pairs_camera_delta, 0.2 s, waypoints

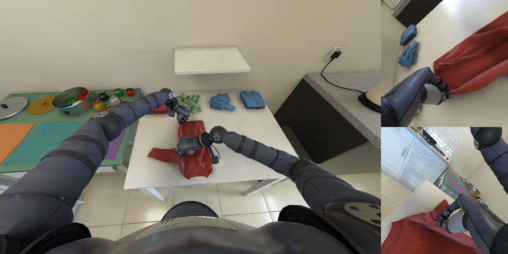R -44 139 633, -31 58 76, -95 -16 -26, 0, tips 15 37 125, 22 48 125, 8 50 126, -13 47 122, -28 49 109. L -57 -26 794, -20 62 76, -96 4 -29, 0, tips 14 -38 126, 21 -51 126, 3 -52 125, -12 -47 122, -28 -49 109. Base. Camera 661, 0 -60 -80

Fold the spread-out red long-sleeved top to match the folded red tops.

R: position x=+17 y=+3 z=+5 rotation rx=-0.5 ry=-3.9 rz=+2.3 grip=+1 thumb thumb_x=+5 thumb_y=+40 thumb_z=-22 index index_x=-4 index_y=-20 index_z=-11 middle middle_x=-4 middle_y=-13 middle_z=-7 ring ring_x=+0 ring_y=+0 ring_z=+0 little little_x=+0 little_y=+0 little_z=+0 | L: position x=+6 y=+0 z=+1 rotation rx=-0.5 ry=-2.3 rz=+1.1 thumb thumb_x=+6 thumb_y=-43 thumb_z=-23 index index_x=-3 index_y=+23 index_z=-11 middle middle_x=+2 middle_y=+12 middle_z=-6 ring ring_x=+0 ring_y=+0 ring_z=+0 little little_x=+0 little_y=+0 little_z=+0 | base forward=+0 left=+0 turn_left=+0.0
